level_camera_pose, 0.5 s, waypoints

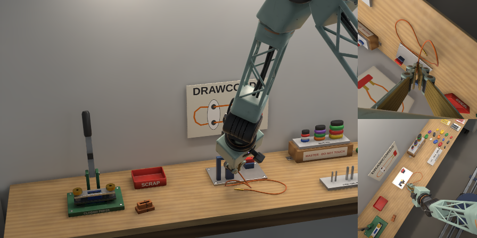R 159 899 1614, 1 76 65, -77 43 -48, 3. Camera 1846, -1 41 91, 100 3 0
R540725653501576565423543452003

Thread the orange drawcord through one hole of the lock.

R540726654502576565423543453006
